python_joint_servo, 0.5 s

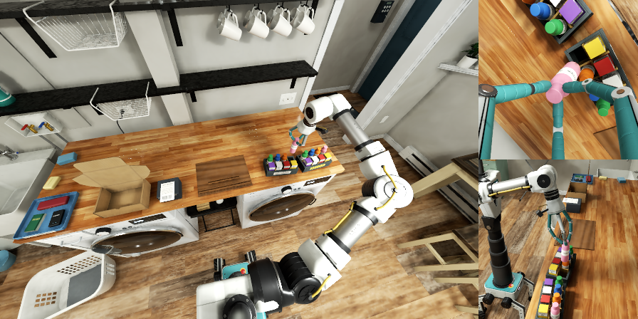R joints 139 58 -124 74 -80 88 77, 613 -453 1274, 31 -12 -94, -36 90 -24, 18, tips 0 -17 198, 11 7 198, -15 8 199. Torso joints 419. Camera 57 -25 1935, 59 -10 -80, -18 -98 -1
arm.servo_j([2.418, 1.012, -2.160, 1.299, -1.404, 1.533, 1.347])
arm.gripper.move(0.018)
arm.move_thumb(0.000, -0.017, 0.198)
arm.move_index(0.011, 0.007, 0.198)
arm.move_middle(-0.015, 0.008, 0.199)
torso.move(0.419)

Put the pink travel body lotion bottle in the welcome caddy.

arm.servo_j([2.385, 1.038, -2.113, 1.317, -1.460, 1.545, 1.395])
arm.gripper.move(0.004)
arm.move_thumb(-0.001, -0.002, 0.193)
arm.move_index(0.001, 0.002, 0.195)
arm.move_middle(0.004, -0.007, 0.190)
